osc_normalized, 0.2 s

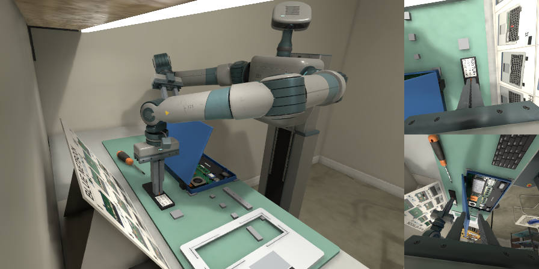R 525 -128 225, 11 71 -70, -99 0 -15, 38. L 699 100 34, 0 0 -100, 100 3 0, 2. Base. Camera 955 699 462, -54 -77 -34, -83 55 6

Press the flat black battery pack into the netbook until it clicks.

[0.000, 0.000, 0.000, 0.000, 0.000, 0.000, 0.41, -0.001, 0.028, 0.143, 0.000, 0.000, 0.000, 1.00, 0.000, 0.000, 0.000]
